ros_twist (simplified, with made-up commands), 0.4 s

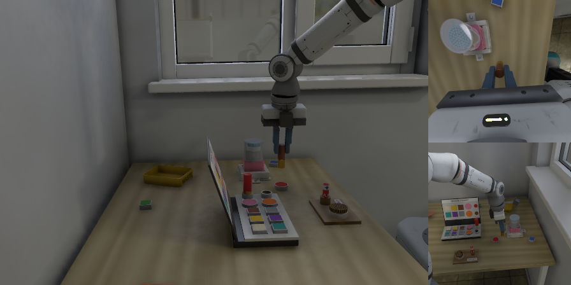R 420 -259 103, 1 -13 -99, -99 -11 0, 19. Base. Camera 507 719 377, 10 -96 -25, -100 -9 -2

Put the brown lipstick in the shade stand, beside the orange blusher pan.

twist: {linear: {x: 0.066, y: 0.209, z: 0.023}, angular: {x: 0.01, y: 0.00, z: 0.03}}
gripper: {position: 0.015}
cmd_vel: {linear: {x: 0.000, y: 0.000}, angular: {z: 0.000}}
